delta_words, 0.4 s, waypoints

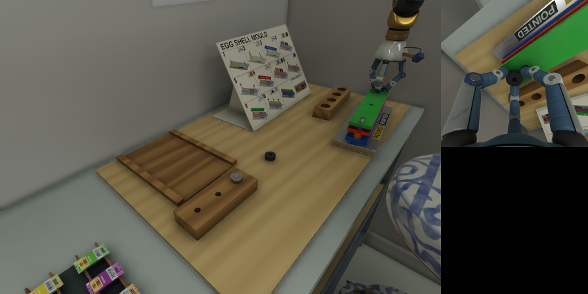R 532 319 817, 0 100 0, -97 0 22, 26, tips 0 -21 146, 18 10 147, -18 11 146. Base. Camera 425, -3 55 83, 100 5 0

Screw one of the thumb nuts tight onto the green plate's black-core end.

R right 0 cw 51 close 15t500504499i492496497m504497497 B500500500
